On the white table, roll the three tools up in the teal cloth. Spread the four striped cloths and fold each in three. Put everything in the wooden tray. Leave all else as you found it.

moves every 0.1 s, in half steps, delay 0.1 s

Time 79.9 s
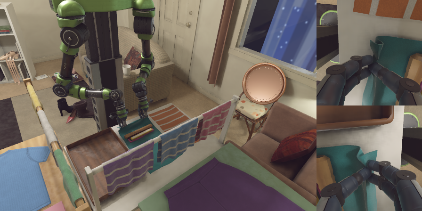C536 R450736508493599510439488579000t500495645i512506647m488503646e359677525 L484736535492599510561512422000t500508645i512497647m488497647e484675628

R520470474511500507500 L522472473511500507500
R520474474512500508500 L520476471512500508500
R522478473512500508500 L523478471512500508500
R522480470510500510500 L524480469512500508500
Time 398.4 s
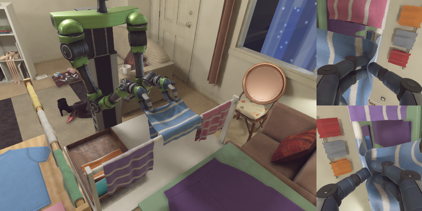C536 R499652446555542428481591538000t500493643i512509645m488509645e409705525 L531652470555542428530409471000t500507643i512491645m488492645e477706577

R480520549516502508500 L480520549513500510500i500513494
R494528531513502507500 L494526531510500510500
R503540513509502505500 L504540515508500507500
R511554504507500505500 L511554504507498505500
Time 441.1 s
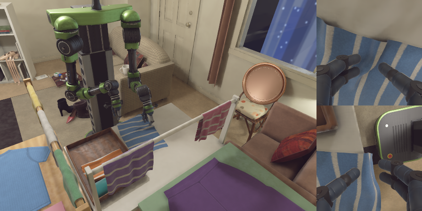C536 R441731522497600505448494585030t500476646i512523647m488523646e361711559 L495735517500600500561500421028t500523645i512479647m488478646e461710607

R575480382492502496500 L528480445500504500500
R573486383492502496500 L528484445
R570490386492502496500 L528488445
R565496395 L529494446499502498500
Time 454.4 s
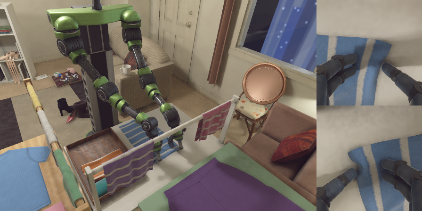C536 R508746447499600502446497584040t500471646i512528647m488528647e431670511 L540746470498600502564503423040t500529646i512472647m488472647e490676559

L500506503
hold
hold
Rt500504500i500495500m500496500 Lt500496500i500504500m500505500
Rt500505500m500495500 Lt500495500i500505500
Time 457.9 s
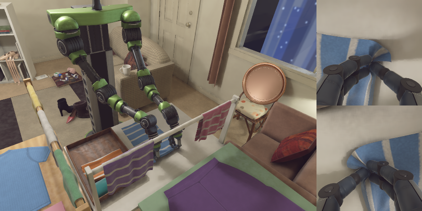C536 R507741448504600496446505584000t500491646i512504647m488505647e425680516 L539741471503600495563495423000t500510646i512495647m488494647e486684565

R475450530483500488500 L480450529484500487500
R469452538482500486500 L473450537482500486500
R465454543480500485500 L468454543480500485500
R460462550480500485500 L465460549480500485500
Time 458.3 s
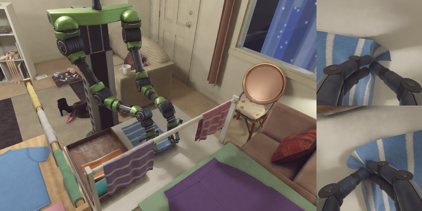C536 R503733453511598486447518583000t500491646i512504647m488505647e416691524 L536733476510598486563482424000t500510646i512495647m488494647e480694574

R458468554479500486500 L460468552479500483500
R456476558478502485500 L458476556479500483500
R453484560478502485500 L456484558479500483500
R452494561479500483500 L455494559479500483500
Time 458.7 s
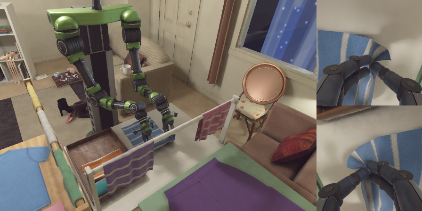C536 R498728460518595476449530581000t500491646i512504647m488505647e408699531 L530728483518595476561470426000t500510646i512495647m488494647e474700584

R450504560480500485500 L455506559479500483500
R452516559480500485500 L456518558480500485500
R454526557480500485500 L458526556480500485500
R457532555482500486500 L459532555482500486500
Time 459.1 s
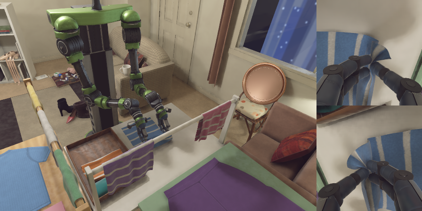C536 R489729470528589464453545576000t500491646i512504647m488505647e391707544 L522729493527589464557455431000t500510646i512495647m488494647e464708603

R460534552483500488500 L461534551483500488500
R463536547485500491500 L465536546486500488500
R465538543488500492500 L468538543488500492500
R470538536492500493500 L473538537492500493500
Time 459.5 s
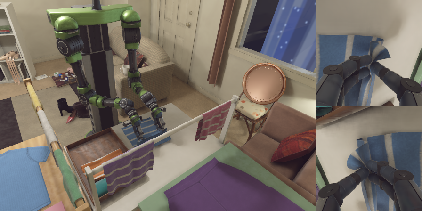C536 R483734478533584457456554572000t500491646i512504647m488505647e380710551 L517734500533584457553446435000t500510646i512495646m488494647e458711616

R475536533493500495500 L476536531493500495500
R478534527 L480534526
R482532522 L485532522
R485528517 L486528518
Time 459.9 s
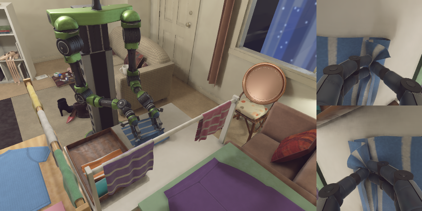C536 R480739483535582455457557570000t500491646i512504647m488505647e373711554 L513739505534582454552443437000t500510646i512495646m488494647e456711623

R488526514 L490526516
R492522509 L493522511
R495518507 L497518505
hold
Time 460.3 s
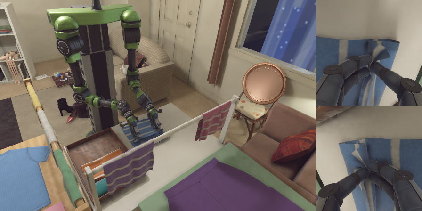C536 R478742485535582455457557570000t500491646i512504647m488505647e371711555 L512742506535582454552443437000t500510646i512495646m488494647e455711625

R497508502
hold
hold
hold
R500502500501502502500i500482490 L501502502501498502500t500477488m500519491
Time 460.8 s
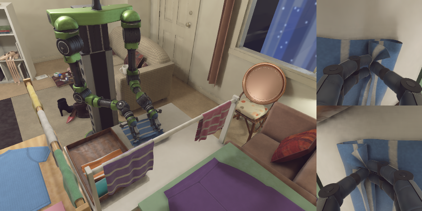C536 R478743485535582455457557570000t500491646i512504647m488505647e371711555 L512743506534582454552443437000t500510646i512495646m488494647e455711625

R500502500505500503500t500518491i500487493m500487493 L501502502505498503500t500482491i500511494m500513493
R500502500508500507500t500505496i500499497m500498497 L501502502508498507500t500494497i500501498m500502497
R499502498512500508500t500500499i500504499m500503499 L502502499512500508500t500500499i500495500m500496499
R500502497513502510500t500492500i500510500m500509500 L502500499512500508500t500506500i500490500m500491499
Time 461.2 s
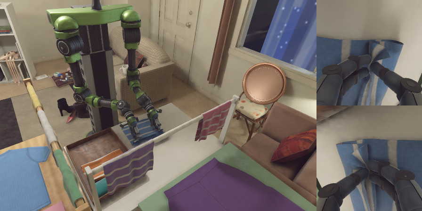C536 R478743485533584457456554572000t500491645i512506647m488507647e372711554 L512743507533584457554446435000t500510645i512493646m488492647e455711624

R500500497513502510500t500495501i500507500m500506500 L500500497513500510500t500505501i500492501m500494500
R502500499517500512500t500491500i500510500m500509500 L499500498517500512500t500508500i500491500m500492500
R500500500520500515500t500497500i500504500m500504500 L499500498520500515500t500505500i500496500m500496500
R500502500525500519500t500495500i500505500m500505500 L499502498525500519500t500505500i500496500m500496500
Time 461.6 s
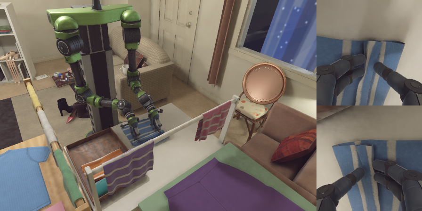C536 R478743485527590465453544576016t500483645i512516647m488516647e376711553 L512743507527589465557455431017t500517645i512484646m488484646e457711619

R501504502529500520500t500496500i500504500m500504500 L500504500527500522500t500504500i500496500m500496500
R501506502531500524500m500504500 L500506500531500524500
R500506503533500525500t500497500i500504500m500504500 L498506501533500525500t500503500i500496500m500496500
R495504507531498524500t500497500 L495506507531500524500
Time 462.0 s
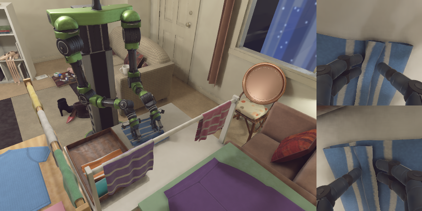C536 R478744485515597480449525582024t500479646i512520647m488520647e384709548 L512744507516597479562474426025t500521645i512480646m488480646e461710611

R492504512530498522500t500497500i500503500m500503500 L489506512530500522500t500503500i500497500m500497500
R483504521525500519500 L483504521526500520500t500502500
R478504530521500517500 L477504529521500517500
R471502538514500512500 L471502538514500512500
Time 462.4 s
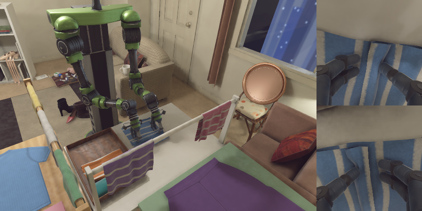C536 R476745488504600494447507584030t500476646i512523647m488523647e389708545 L509745510504600494564493423030t500524646i512477647m488477646e463709605

R470502542511500507500 L470502542511500507500
R466502545 L466502545
R468500543504500502500 L468500543505500503500
R470494539502500503500 L468494540
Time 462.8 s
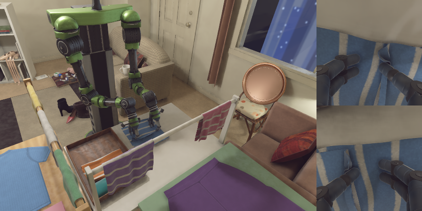C536 R471745495501600499446501584030t500476646i512523647m488523647e385709548 L504745516501600499564499423030t500524645i512477647m488477646e461710609

R472486535 L472486535
R475474533 L475472533
R475462533t500499500i500501500m500501500 L475462533t500501500i500499500m500499500
R471460538 L471460538
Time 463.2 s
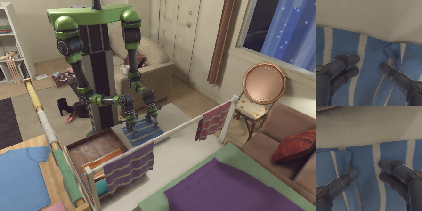C536 R467741500500600499446501584030t500476646i512523647m488523647e381710550 L500741522500600500564500423030t500524645i512477647m488477646e459711613

R465466546t500499500i500502500m500501500 L468466546500502500500t500501500i500499500m500499500
R458474556t500499500i500501500m500501500 L459476558t500501500i500499500
R451482564t500499500i500501500m500501500 L455480566500504500500t500501500i500499500m500499500
R453488563 L456488563
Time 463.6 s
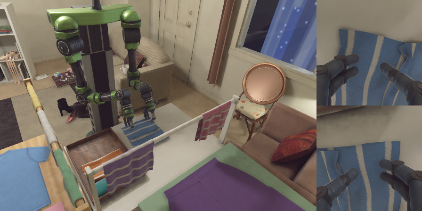C536 R461736508500600499446501584033t500475646i512524647m488524647e375711553 L494736530500600499563499422033t500526646i512476647m488476646e456711621

R458494554 L462492555
R475498536 L476498537
R486500518
hold
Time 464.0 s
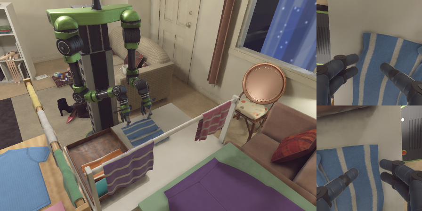C536 R455735515500600499446501584034t500474646i512525647m488525647e369711556 L490735537500600499562499422034t500526646i512475647m488475646e454711628

hold
hold
hold
R500510503 L500510503501500502500
R502518503503500500500 L501518502
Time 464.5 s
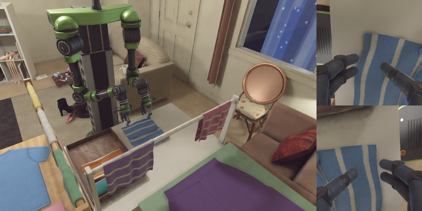C536 R455735515500600500446500584034t500474646i512525647m488525647e369711556 L490735537500600500562500422034t500526646i512475647m488475646e454711628

R505532503 L506532501
R507538505 L507538502503500500500
R507540505501500502500 L507540502503500500500
R504538505502500503500 L504538502504500502500
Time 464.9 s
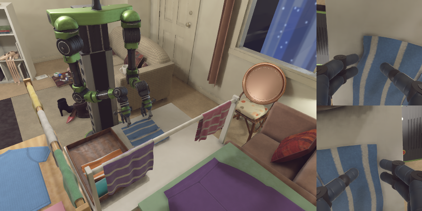C536 R456740515499600501446499584034t500474646i512525647m488525647e369711556 L491740537499600501562501422034t500526646i512475647m488475646e454711629

R502534503 L503532500
R501528502 L501528502
R500522500 L500522500
R498518501 L498520501
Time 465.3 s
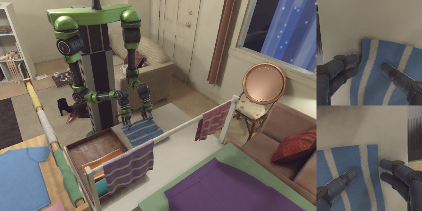C536 R457744516498600502446497584034t500474646i512525647m488525647e369711556 L491744537498600502562503422034t500526646i512475647m488475646e454711629

R498514501 L498514501
R498510501
hold
hold
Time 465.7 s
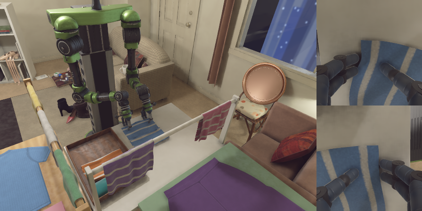C536 R457746516498600502446497584033t500475645i512525647m488525647e369711556 L491746537498600502562503422034t500526645i512475647m488475646e454711629

Rt500499500
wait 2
Rt500504500i500495500m500495500 Lt500495500i500505500m500505500
hold
Ri500495500m500495500 L498504501i500505500
Rt500504500i500494500m500495500 Lt500495500i500505500m500505500
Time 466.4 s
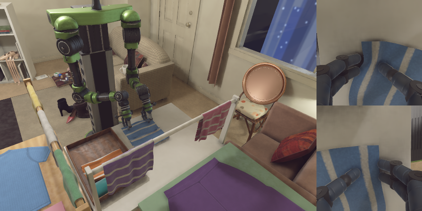C536 R457746516498600502446498584026t500477645i512520647m488520647e369711556 L491746537499600502562502422025t500522645i512480647m488479646e454711629

Rt500504500i500494500m500495500 Lt500495500i500505500m500505500
Rt500504501i500494500m500495500 Lt500495500i500505500m500505500
Rt500504501i500494500m500495500 Lt500495500i500505500m500505500
Rt500505500i500494500m500494500 Lt500495500i500505500m500505500
